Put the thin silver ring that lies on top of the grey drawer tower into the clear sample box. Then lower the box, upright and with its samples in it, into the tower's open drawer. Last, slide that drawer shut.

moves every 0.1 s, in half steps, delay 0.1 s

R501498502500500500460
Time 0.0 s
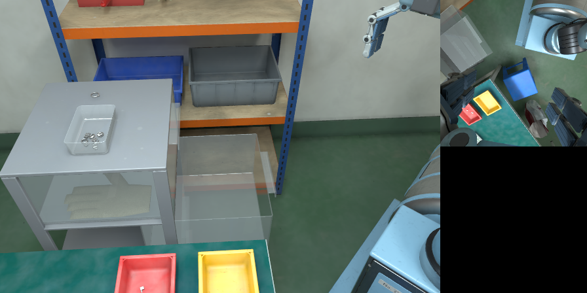C543 R577578387500600500575500434120

R491502509500498500460
R477506516501494502460
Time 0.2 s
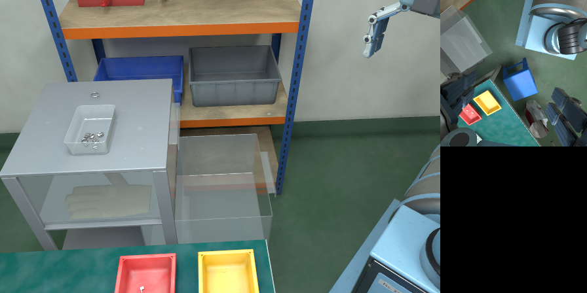C543 R576578387500600500575500434116

R454512525504490503460
R435518535504484504460
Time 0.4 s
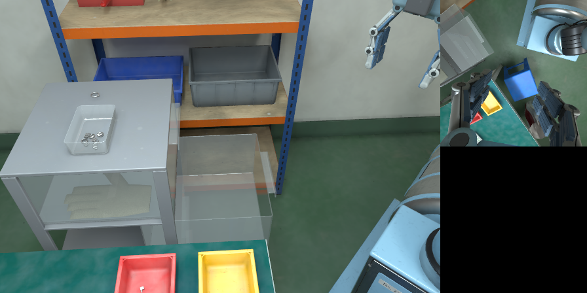C543 R573579388499600501577501436071

R419522543506480504500
R410524547507478505500
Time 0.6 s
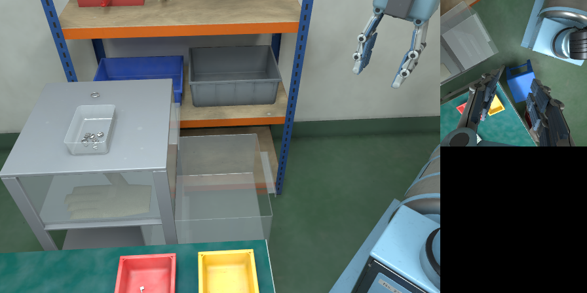C543 R566581392498600502581503441047

R405526547507478505500
R403526548507478505500
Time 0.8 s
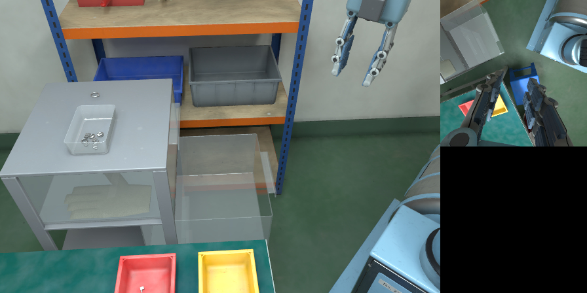C543 R556584397496600505585506448044

R403526548509478504500
R403526548510478506500
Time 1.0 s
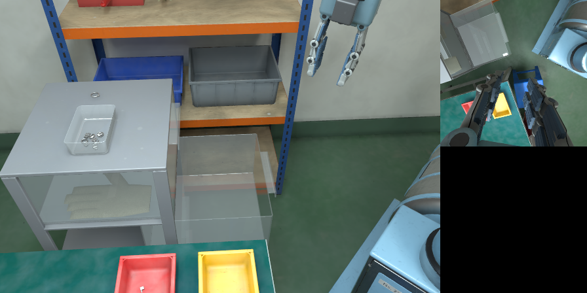C543 R546586401494600507589508455044

R403526548510478506500
R404524550509478504500
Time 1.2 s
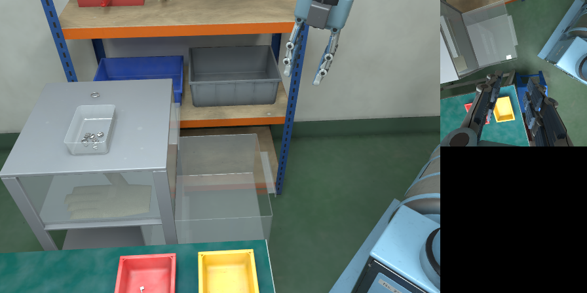C543 R536589406492599509592511462044

R403526548509478504500
R403526548509478504500
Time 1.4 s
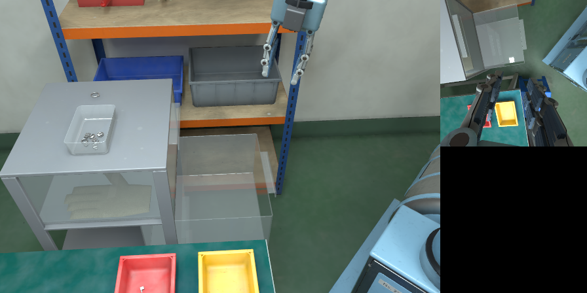C543 R526592411490599512594513470044

R403526548509478504500
R403524548511478504500
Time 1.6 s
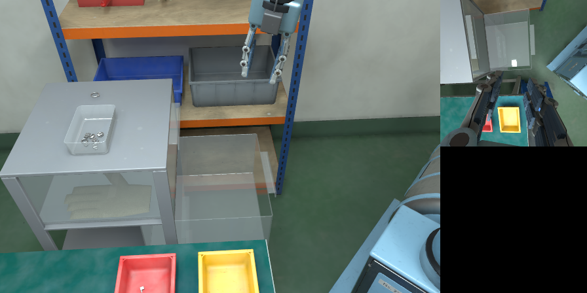C543 R515595416488598514596515478044

R405526547511478504500
R403526548511478504500
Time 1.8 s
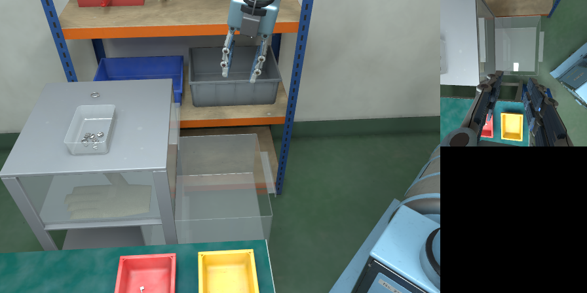C543 R505598421486598516598516486044

R403526548511478504500
R403524548511478504500
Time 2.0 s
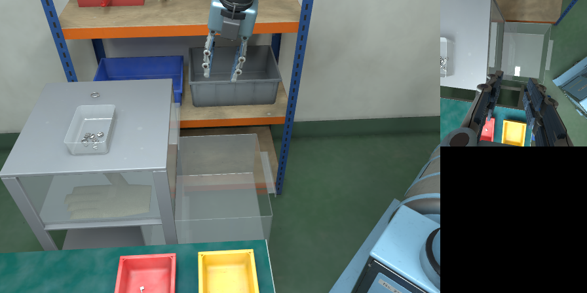C543 R495601426484597519598517494044

R403524548511478504500
R403526548512478501500
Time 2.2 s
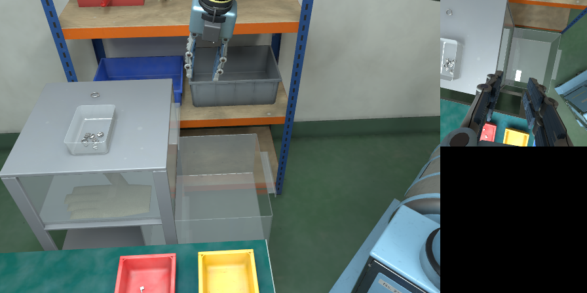C543 R485604431482596521598518503044

R403526548512480501500
R403526548513480503500
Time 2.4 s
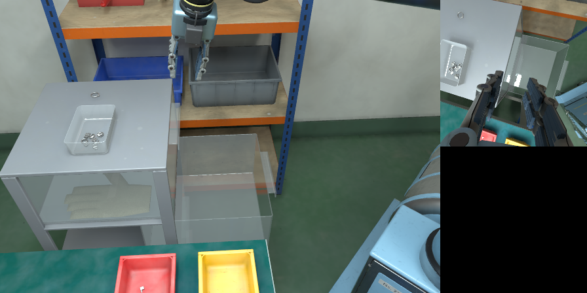C543 R475607435481595523598517511044

R403524548513478503500
R402526546512478501500
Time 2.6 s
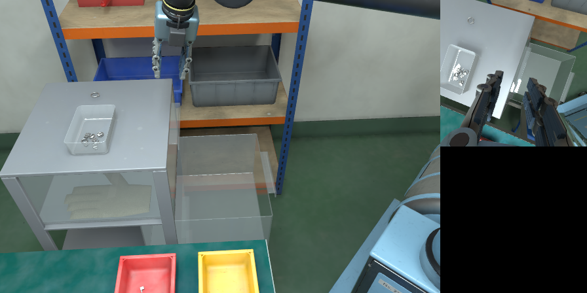C543 R465609440478594526597517519044

R402526546512478501500
R403526548514480502500
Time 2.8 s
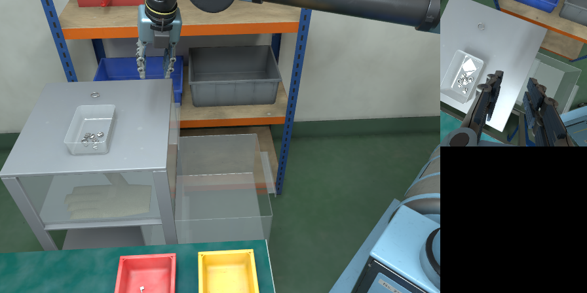C543 R455612445477593527595516527044

R403524548514480502500
R403526548513480500500
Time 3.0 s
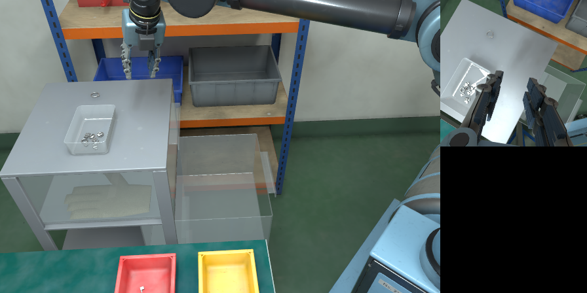C543 R445615450474592530593514535044

R406530549513478500500
R406534549513478500500
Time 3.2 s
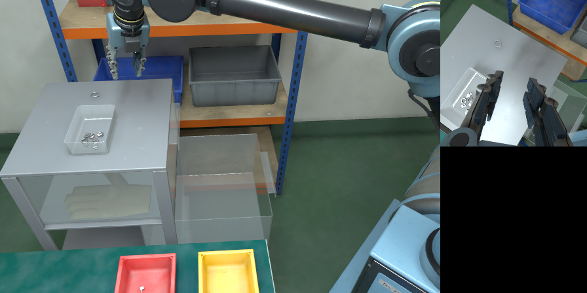C543 R435618455473591532590512542044

R409540550513480500500
R413548550513480500500
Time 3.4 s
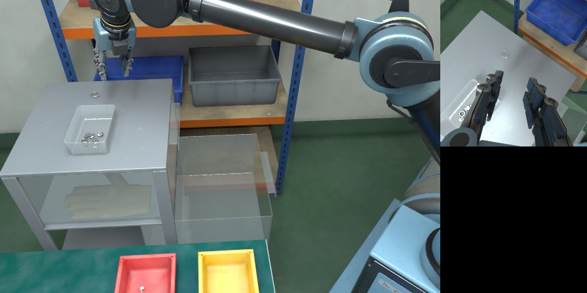C543 R425622460471589534586509549044

R424552549513482500500
R434554546513482500500
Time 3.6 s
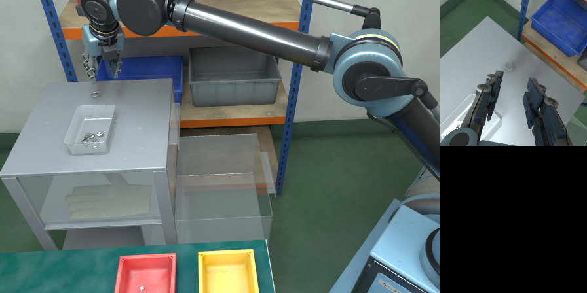C543 R416628465469588536583507556044

R449552541511484499500
R465548533509488500500
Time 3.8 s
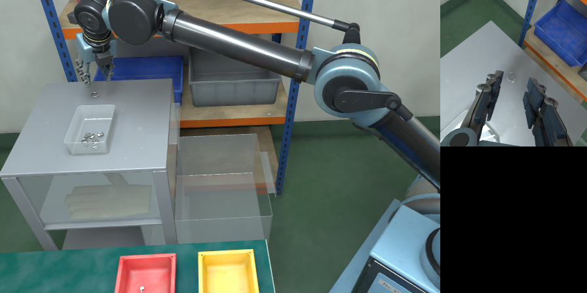C543 R410633469467586538579503561044

R478538522507492501500
R485526514504494500500
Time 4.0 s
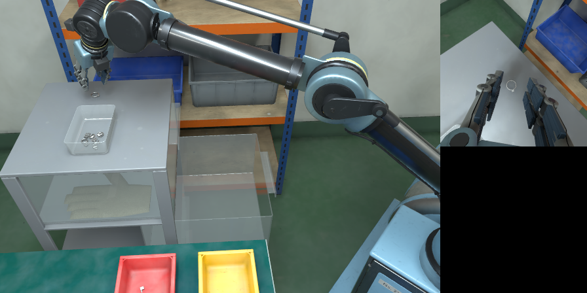C543 R406638472466585539577501564044

R494514510504496498500
hold
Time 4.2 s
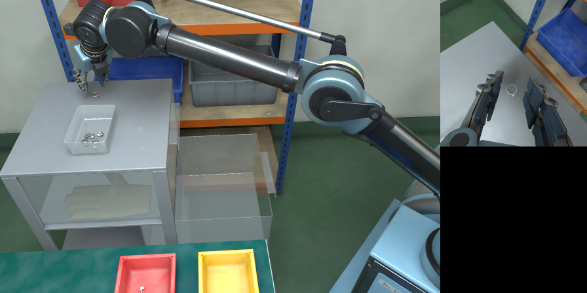C543 R405641473466585540576500565044

hold
hold
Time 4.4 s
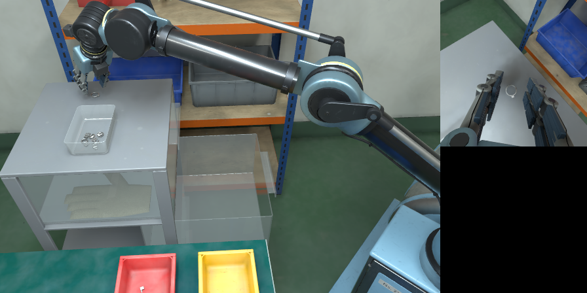C543 R405641474466585540575499566044

hold
hold
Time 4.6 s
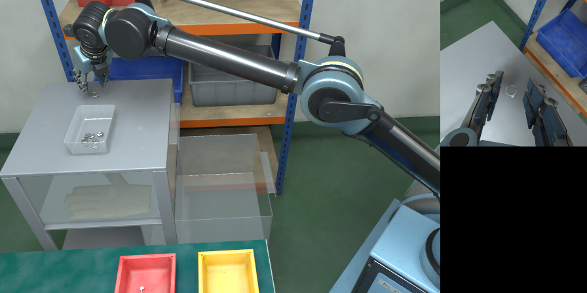C543 R405641474466585540575499566044

R504496503
hold
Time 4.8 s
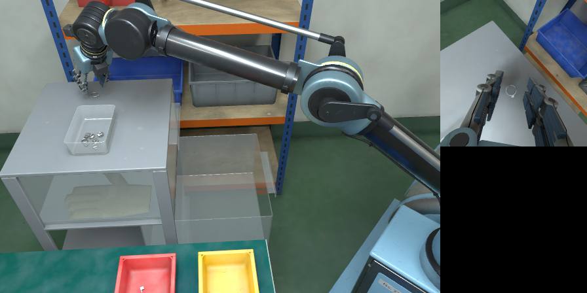C543 R405641474466585540575499566044

hold
hold
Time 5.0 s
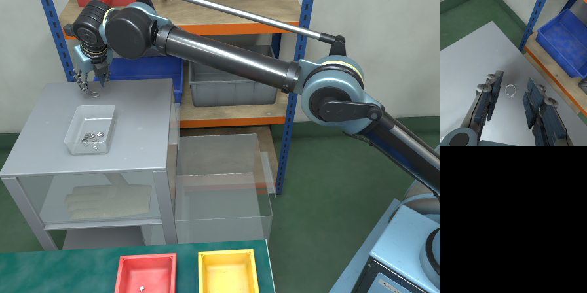C543 R405641474466585540575499566044

hold
R500502504
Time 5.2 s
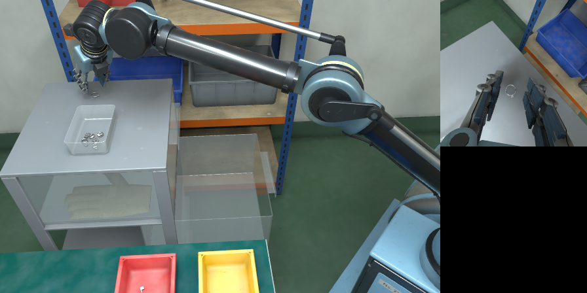C543 R405641474466585540575499566044

R496506506
R496508506
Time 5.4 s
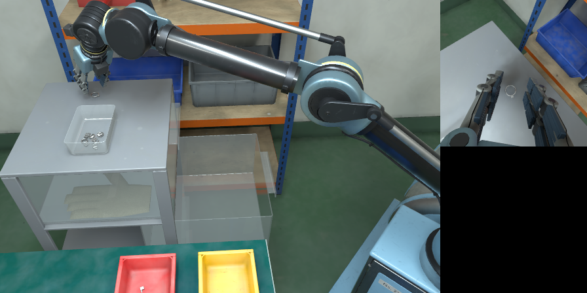C543 R405642474466585540575499566044

R496508506
R496508506
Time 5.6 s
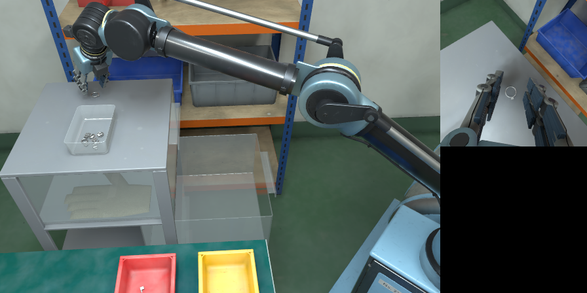C543 R404642474466585540575499566044

R496508506
R496508506
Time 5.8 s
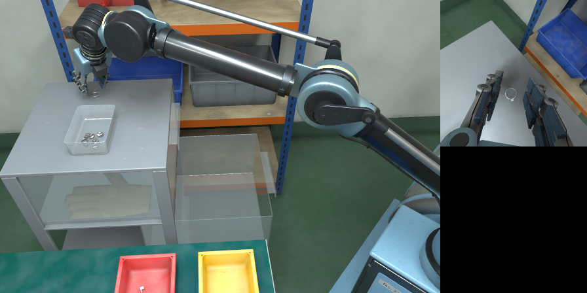C543 R404644475466585540575499566044

R497508508
R496508506
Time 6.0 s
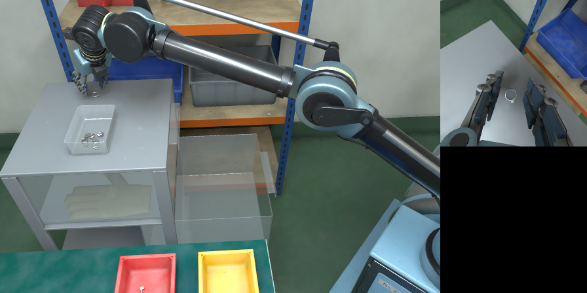C543 R403645476466585540575499566044

R498508505
R498510505
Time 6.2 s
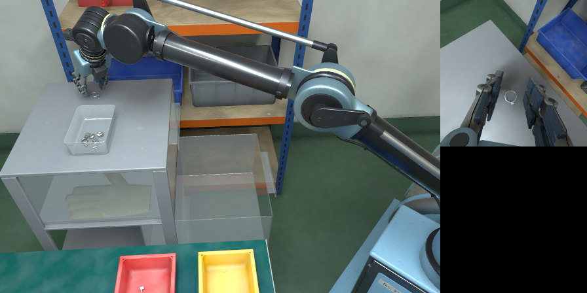C543 R403646476466585540575499566044

R502510504
R501510502
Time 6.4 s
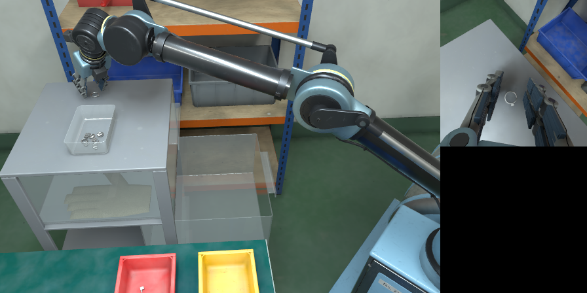C543 R402647477466585540575499566044

R503510501
R503498501
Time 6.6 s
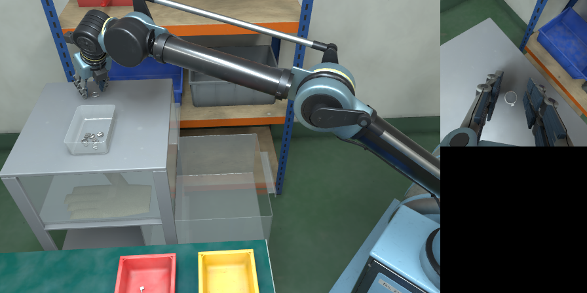C543 R402647476465585540575500566044

R501498502
hold
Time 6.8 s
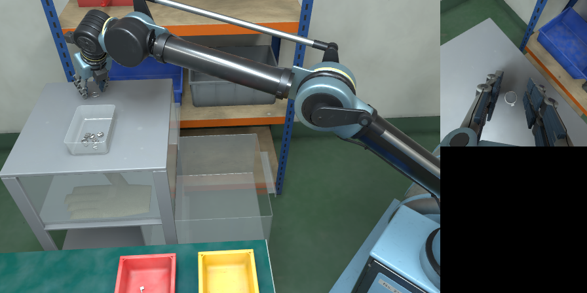C543 R403647476465585540576500566044

R501500502
hold
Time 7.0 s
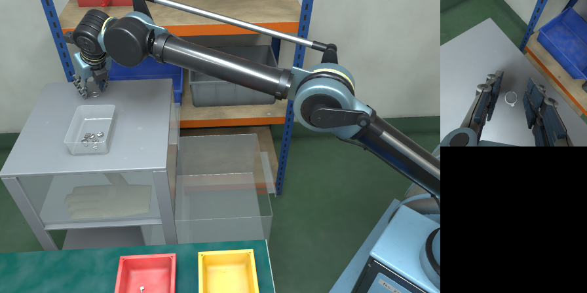C543 R402647476466585540575500566044

hold
R503500501500500500470
